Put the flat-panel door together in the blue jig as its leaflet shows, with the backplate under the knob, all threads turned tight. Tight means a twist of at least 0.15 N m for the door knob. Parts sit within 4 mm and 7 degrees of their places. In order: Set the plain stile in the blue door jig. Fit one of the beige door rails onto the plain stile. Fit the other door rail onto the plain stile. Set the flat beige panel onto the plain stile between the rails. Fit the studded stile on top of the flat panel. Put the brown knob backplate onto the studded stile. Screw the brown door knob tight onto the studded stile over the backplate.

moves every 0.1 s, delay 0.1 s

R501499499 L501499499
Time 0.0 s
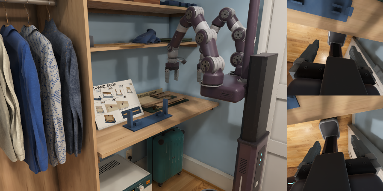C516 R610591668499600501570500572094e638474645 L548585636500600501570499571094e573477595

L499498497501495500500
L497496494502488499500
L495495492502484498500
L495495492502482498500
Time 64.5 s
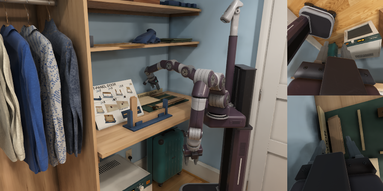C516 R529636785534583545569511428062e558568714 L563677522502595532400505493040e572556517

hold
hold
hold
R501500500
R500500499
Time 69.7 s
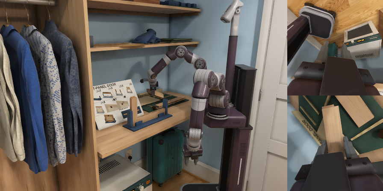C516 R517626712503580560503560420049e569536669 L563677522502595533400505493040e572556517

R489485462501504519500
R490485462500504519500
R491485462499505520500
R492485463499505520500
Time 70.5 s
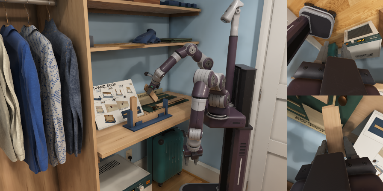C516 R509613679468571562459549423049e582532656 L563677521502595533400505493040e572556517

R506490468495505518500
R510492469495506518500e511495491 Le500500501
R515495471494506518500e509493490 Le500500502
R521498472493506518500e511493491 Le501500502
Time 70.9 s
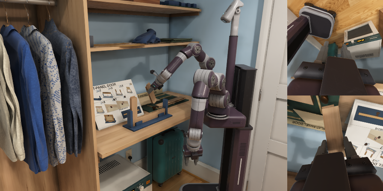C516 R511609665454564562442531425049e588531652 L563677521502595533400505493040e572556517

R529502475492506517500
R539507479492507515500
R543510484493506513500
R530507491496504508500
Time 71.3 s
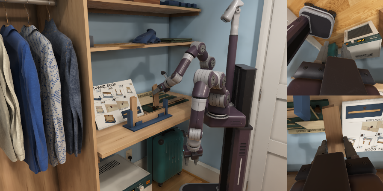C516 R523610654444558560431507428049e595529650 L563677521502594533400505493040e573556518

hold
hold
hold
hold
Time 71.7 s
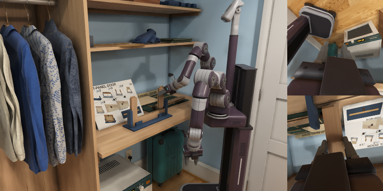C516 R530612651442556560428500431049e598530650 L563677521502595533400505493040e573556518

hold
R508500507
R514501512501500500500e505494504 Le500500501
R511504510e500494500 Le500500502
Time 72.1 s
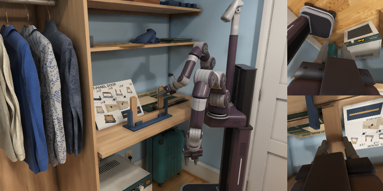C516 R531612652442556560428500430049e598530650 L563677521502594533400505493040e573556518

R505506505e495498495 Le500500502
R502509502e494501493 Le501500502
R501509501e494501493 Le501500502
R501508502e494501494 Le501500502
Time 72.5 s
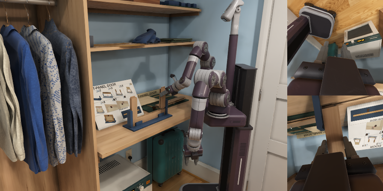C516 R534615654442555560428501431049e598528649 L563677521502595533400505493040e573556518

R502507502
hold
hold
hold
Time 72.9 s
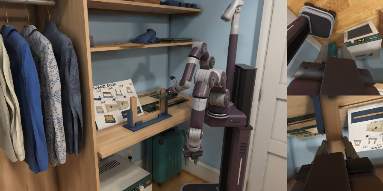C516 R534617655442554560428500430049e596529647 L563677521502595533400505493040e573556519

hold
R501499501500500500500
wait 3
R500500501500500500513
hold
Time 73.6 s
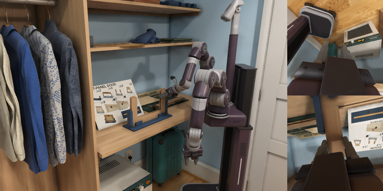C516 R534617655442554560428501430052e596529647 L563677522502595533400505493040e573556519

hold
R501499501
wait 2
R508494494499500499500e508500505
R515488487
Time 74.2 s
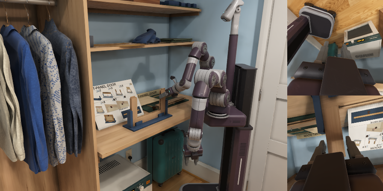C516 R535617654442555561428501430062e596529647 L563677522502595533400505493040e573556519

R518484484
R517485485
R510491491
hold
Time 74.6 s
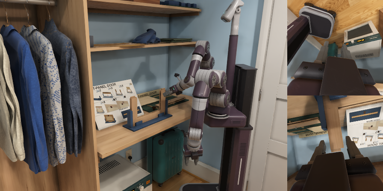C516 R541611647442555560428500430062e601527649 L563677521502595533400505493040e574556519

R501499501
hold
B500501501
B498509510
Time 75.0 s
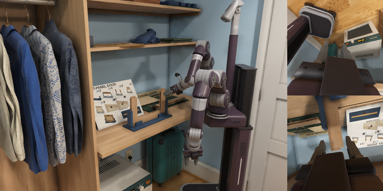C516 R542611647442556560428501430062e602527649 L563677522502595533400505493040e574556519

B494523526
B490537544
R503498494 B487547555
B485551560
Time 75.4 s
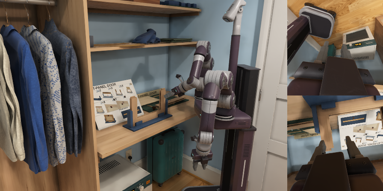C516 R542611629437556554435501424062e602527638 L574677506499595532401505484040e583556507

B486549557
B489540547
B493526530
hold
